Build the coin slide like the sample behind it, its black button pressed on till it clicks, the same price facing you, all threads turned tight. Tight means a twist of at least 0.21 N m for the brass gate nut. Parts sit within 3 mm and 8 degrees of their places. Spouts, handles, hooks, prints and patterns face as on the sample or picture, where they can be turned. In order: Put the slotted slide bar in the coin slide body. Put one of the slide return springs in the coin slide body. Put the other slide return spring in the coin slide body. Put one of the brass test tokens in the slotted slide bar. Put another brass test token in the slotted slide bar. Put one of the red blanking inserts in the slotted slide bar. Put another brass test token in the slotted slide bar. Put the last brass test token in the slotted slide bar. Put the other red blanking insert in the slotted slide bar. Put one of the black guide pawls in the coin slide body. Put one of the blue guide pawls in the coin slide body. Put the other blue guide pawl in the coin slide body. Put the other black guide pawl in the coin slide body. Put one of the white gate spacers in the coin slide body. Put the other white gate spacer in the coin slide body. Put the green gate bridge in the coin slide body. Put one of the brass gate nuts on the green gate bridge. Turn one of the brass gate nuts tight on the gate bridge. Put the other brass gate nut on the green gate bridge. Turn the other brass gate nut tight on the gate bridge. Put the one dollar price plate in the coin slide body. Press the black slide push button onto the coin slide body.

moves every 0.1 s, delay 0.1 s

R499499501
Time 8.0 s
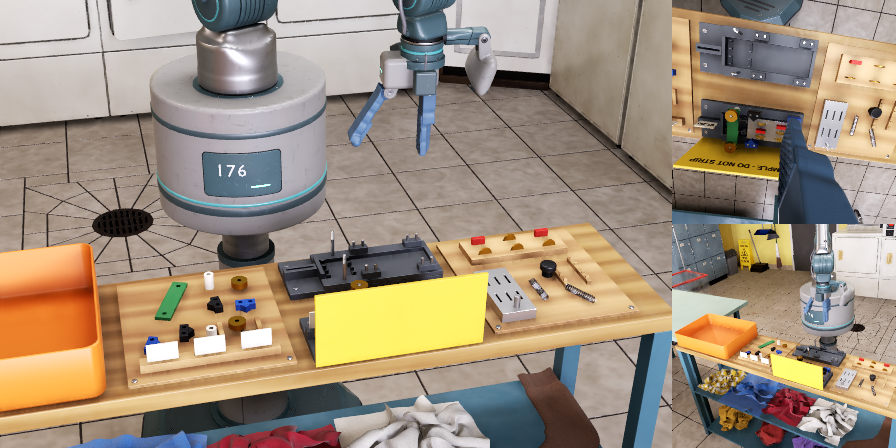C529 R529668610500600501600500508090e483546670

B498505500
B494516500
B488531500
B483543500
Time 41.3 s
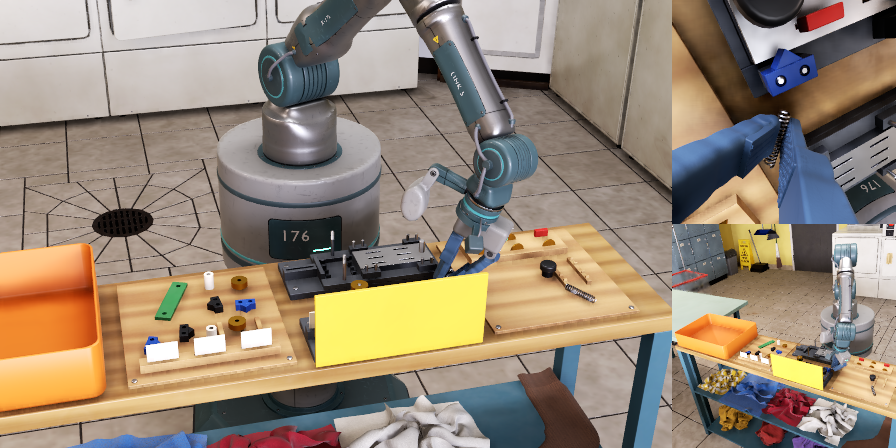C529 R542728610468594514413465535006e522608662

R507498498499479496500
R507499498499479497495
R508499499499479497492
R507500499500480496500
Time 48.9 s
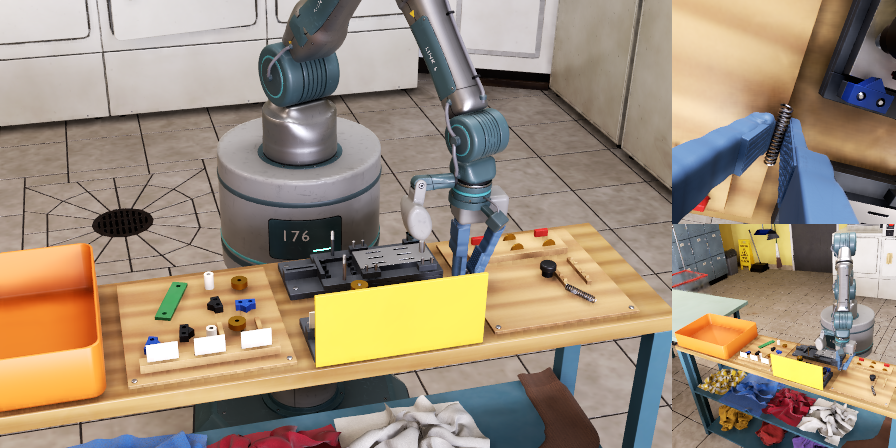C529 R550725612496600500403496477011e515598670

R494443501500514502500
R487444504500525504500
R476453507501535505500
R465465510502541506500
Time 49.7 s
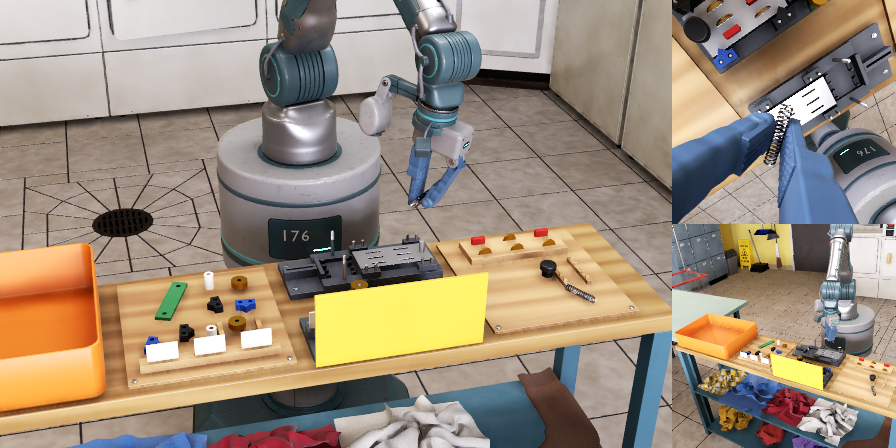C529 R528694617487598512425482564011e501586684

R449500517506540504500
R447502517505535503500
R450511516504524502500
R457523513502512501500
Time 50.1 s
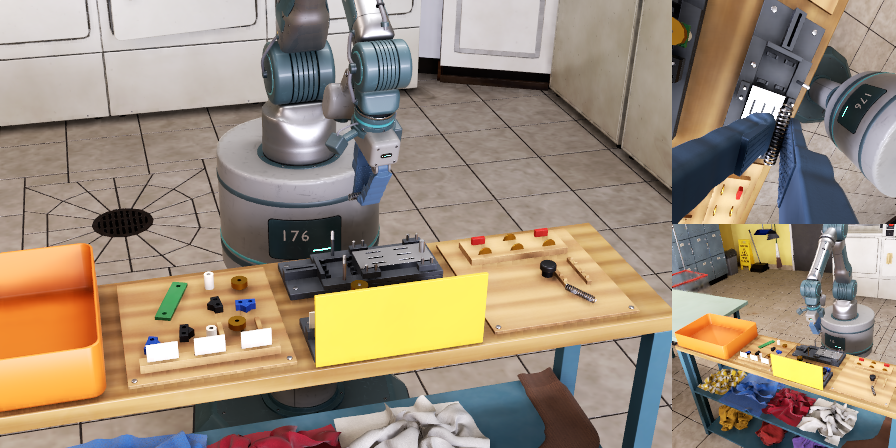C529 R503696624494596526475473593011e490584685

R475540508501504501500
R492551504
R500549501
R501538501
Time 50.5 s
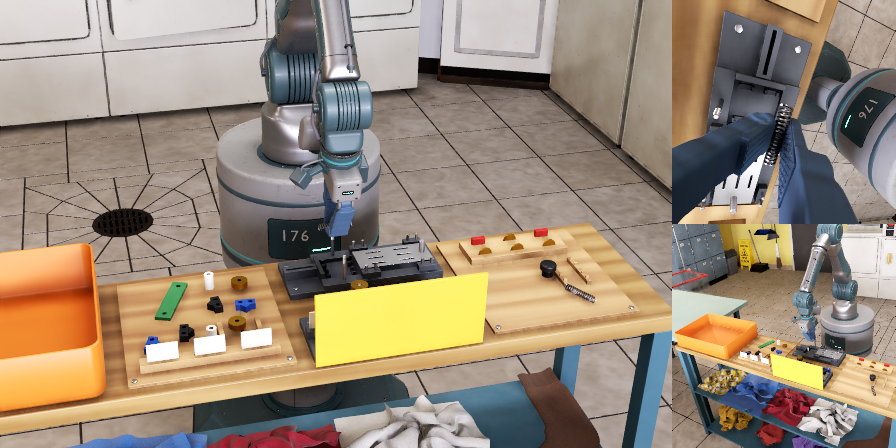C529 R497713625494596528479471593011e488587678

R500525502
R500515502
R500506501
hold
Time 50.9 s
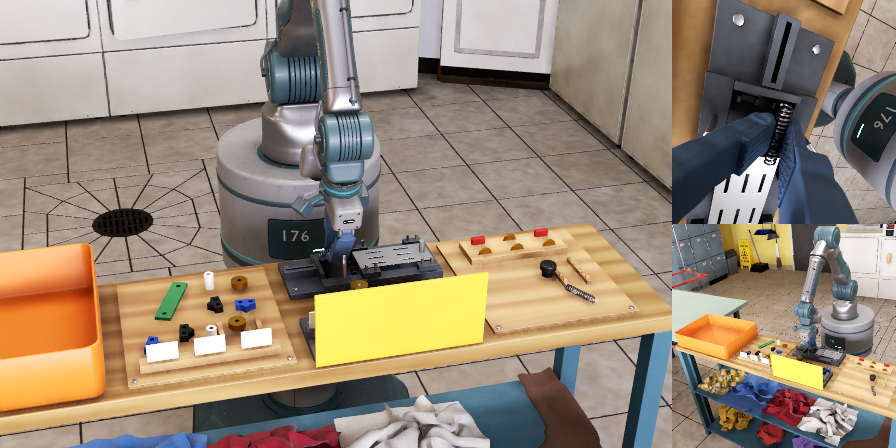C529 R497723625494596528478472593011e490591670

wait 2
R500499502
R501500503
R501502503
R500503502
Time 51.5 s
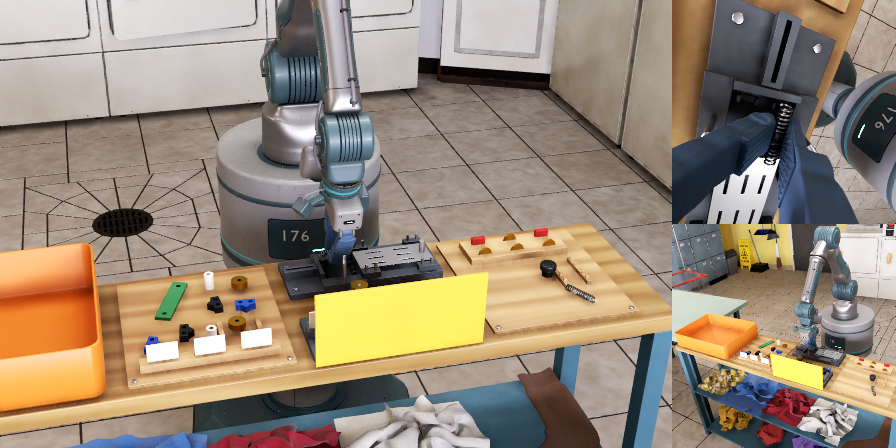C529 R497723626494596527478472593011e490591670

R500504501
R500504501
R500504501
R499503501
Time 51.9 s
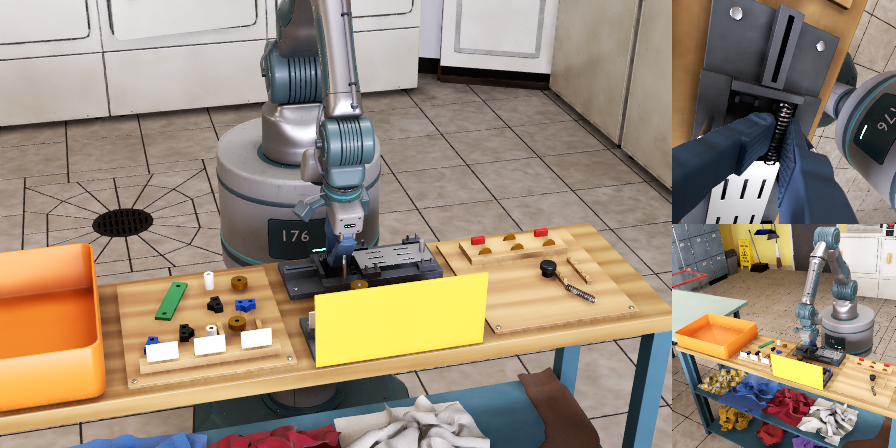C529 R497725626494596527478472593011e491592669

R499502501
hold
hold
hold
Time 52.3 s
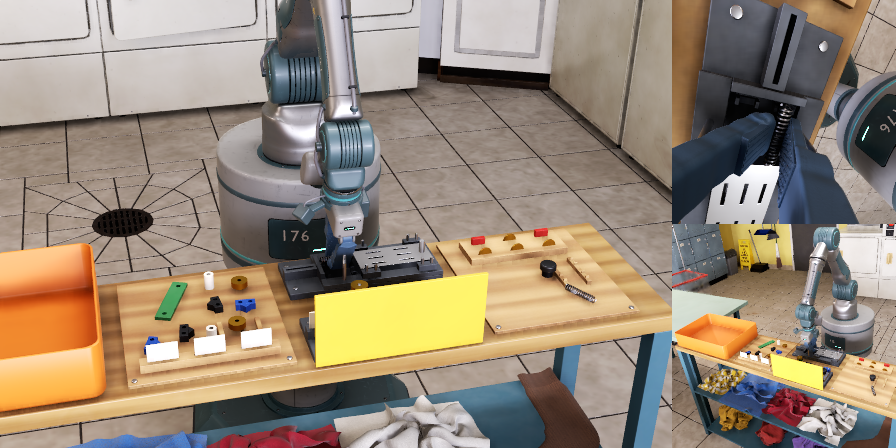C529 R497727626494596527478472594010e491592669

hold
hold
hold
R500500501500500500504
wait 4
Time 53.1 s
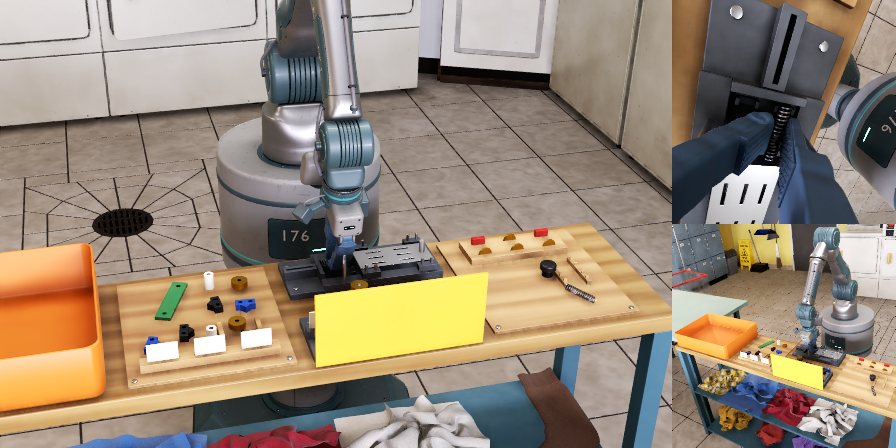C529 R497727626494596526478473594012e491592669

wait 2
R500495501
R500490501
R500485500
R500484498
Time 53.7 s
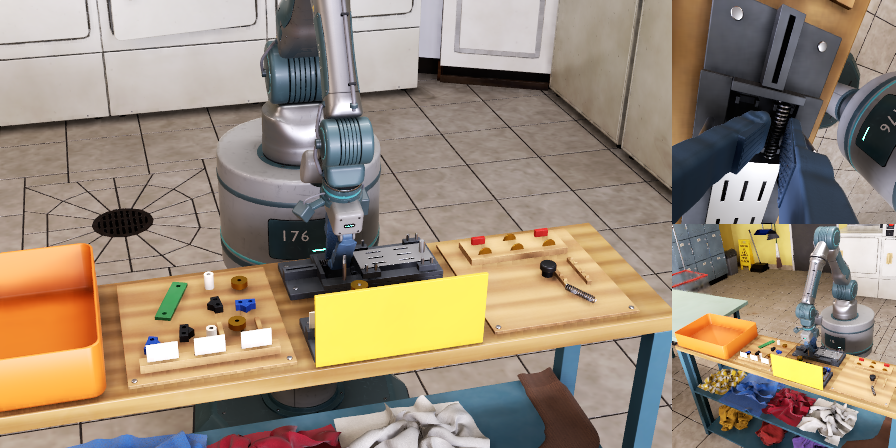C529 R497725626494596526478473594015e490591670

R501482498
R505479499
R522480495501498500500
R541484490501493500500
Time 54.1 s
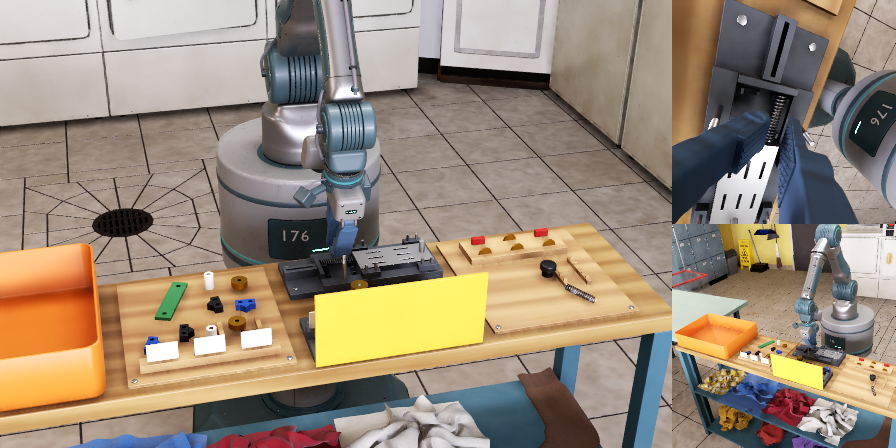C529 R498717625494596527478472594015e490589674

R553492488500484500500
R556496487500476500500
R554498487501468500500
R552499487501462500500
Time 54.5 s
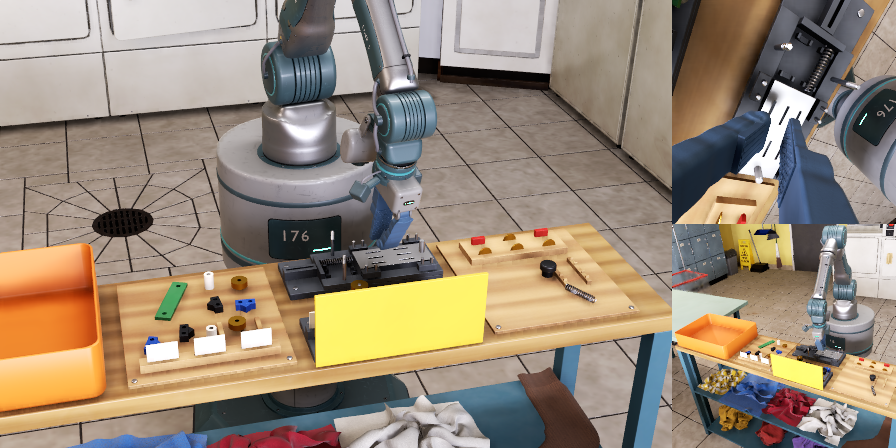C529 R519713621487596525458471586015e501592673

R549500487500458499500
R548499487500457499500
R548499487500458500500
R548499486500458500500
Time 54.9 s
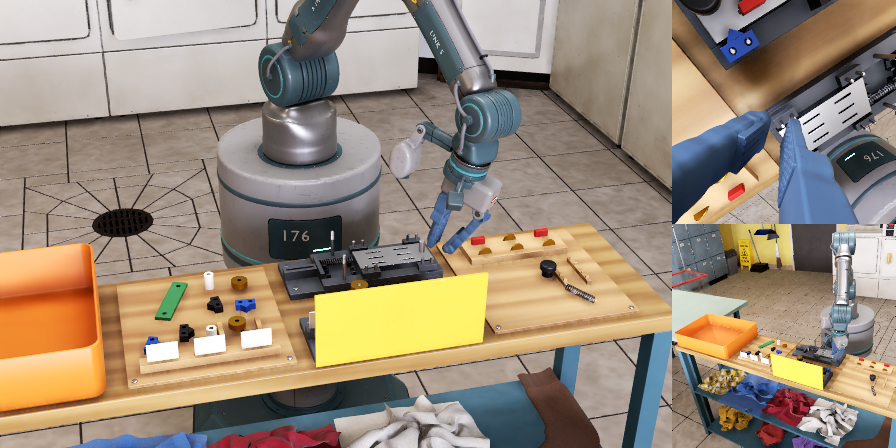C529 R541713615474595515416470546015e516598671

R548499486500457500500
R549499486499457500500
R551499486499459499500
R552499485499462499500
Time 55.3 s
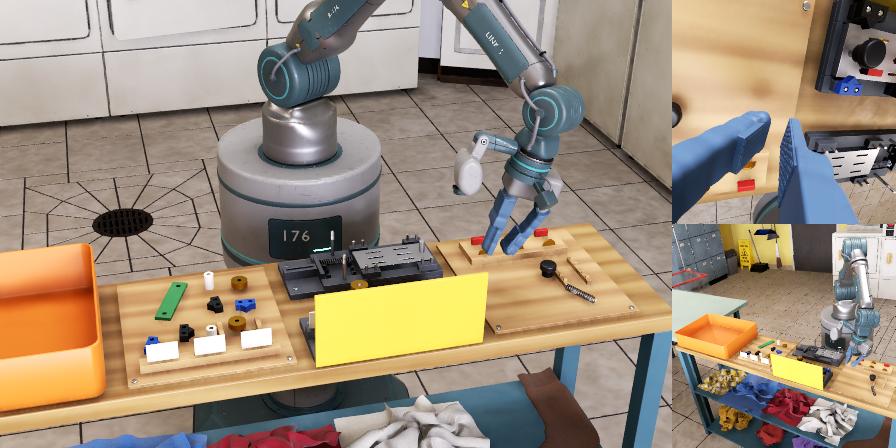C529 R563713610469595497406469486015e528604672

R553501485499469500500
R552503486499476500500
R544507488499485499500
R533510491499493498500
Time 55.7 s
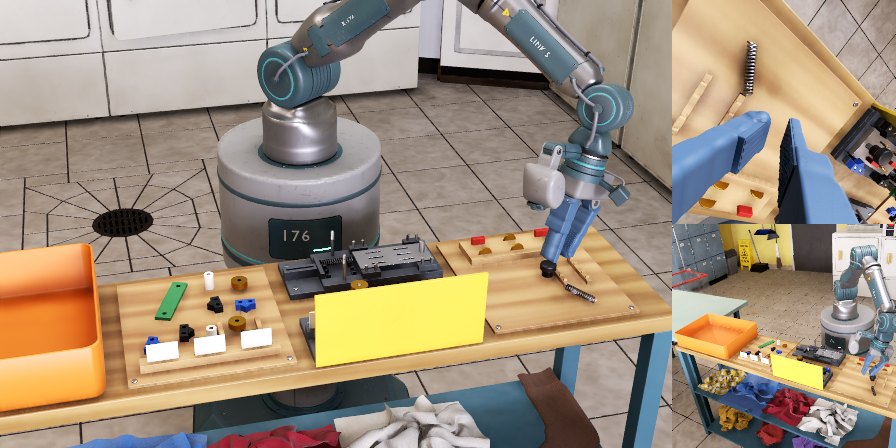C529 R587714604473595483424468444015e540612672

R519511495
R508510498500500499500
R501505500
R499501500
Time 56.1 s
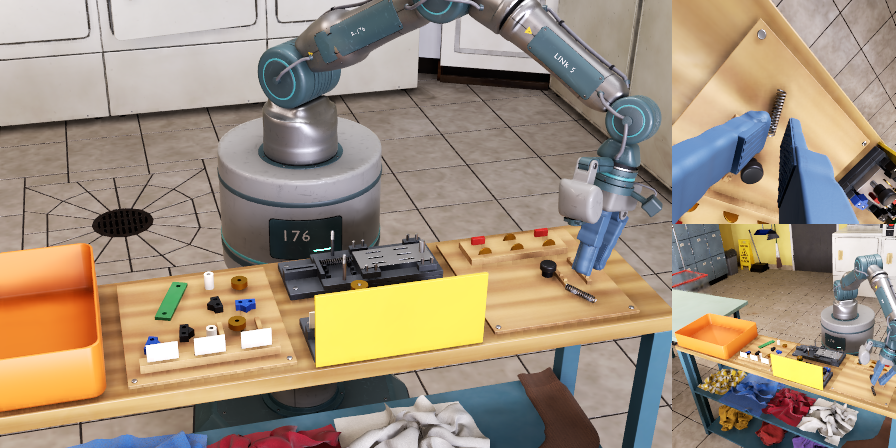C529 R597719602475595481427469439015e546621670

hold
hold
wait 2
R498498501
hold
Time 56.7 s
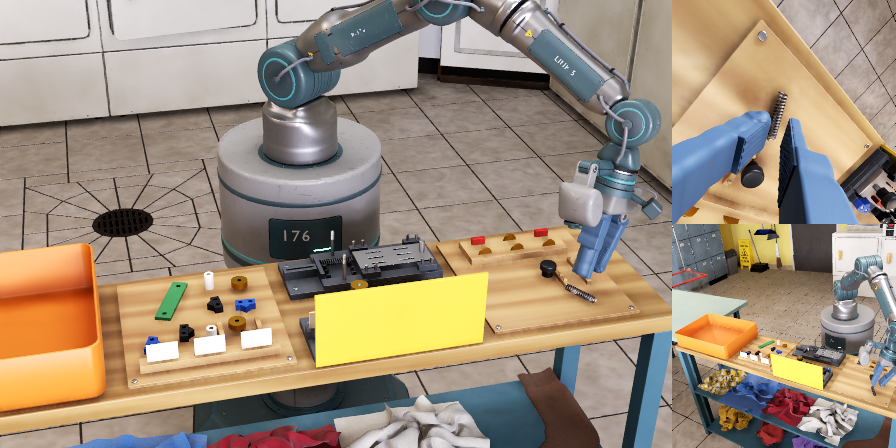C529 R597720602476595481427469439015e546621670

hold
hold
R496507498500499500500
R493515495500498500500
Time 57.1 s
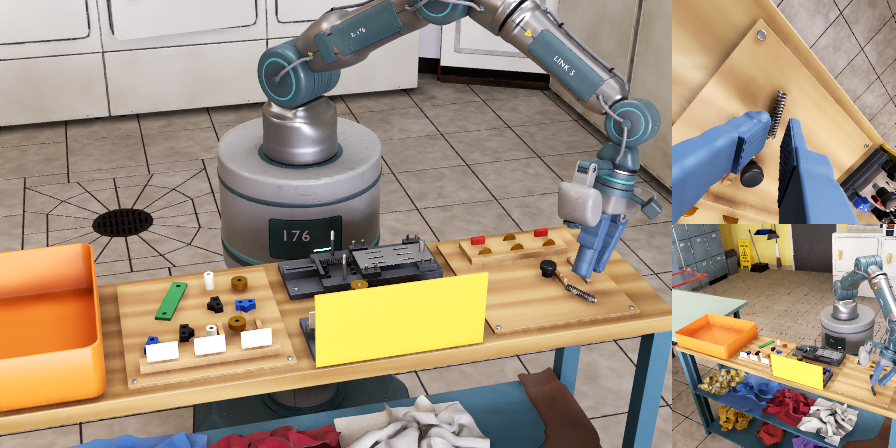C529 R597720602476595481427469439015e546621670

R493518496
R496515498
R498511500
R498508500
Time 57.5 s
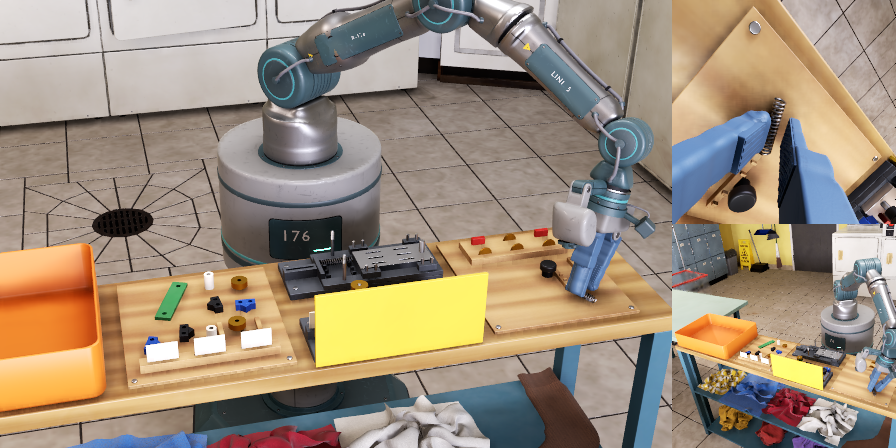C529 R595728600476595481428469438015e546623668

R493504498499504500500
R488500495499510500500
R484499494500519500500
R484499495500528500500
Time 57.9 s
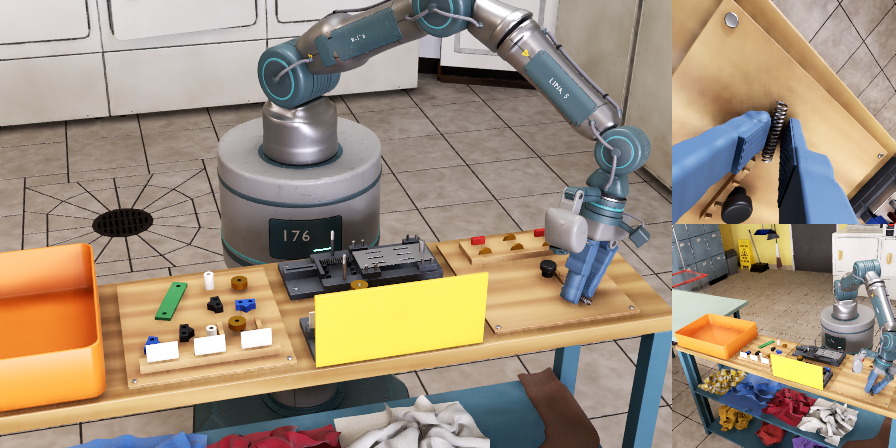C529 R592729598474595483422469446015e546625666

R484499498500532500500
R484499501500533500500
R484499503500533500500
R484499504500533500500
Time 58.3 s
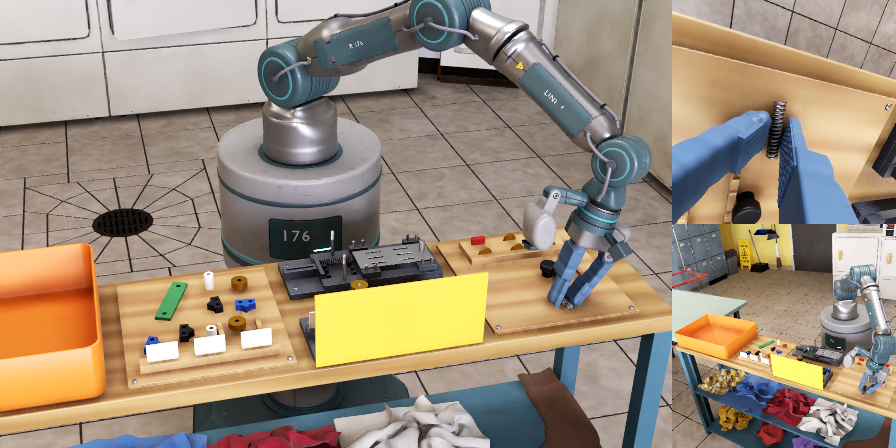C529 R586729597469595497406469488015e545629661

R485499506500533500500
R485499508500531500500
R482499511500524500500
R478499514501516500500
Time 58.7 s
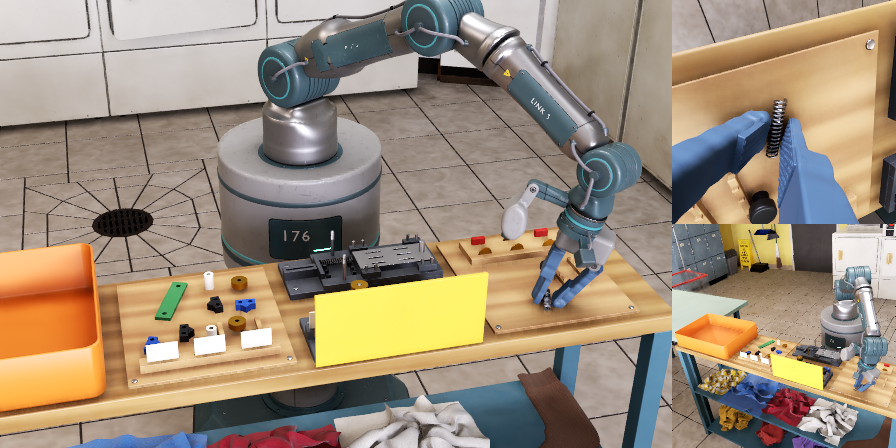C529 R579729599471595511411469533015e541630657

R476499515501508501500
R476499514500501500500
R475499512500491500500
R474499510500482500500
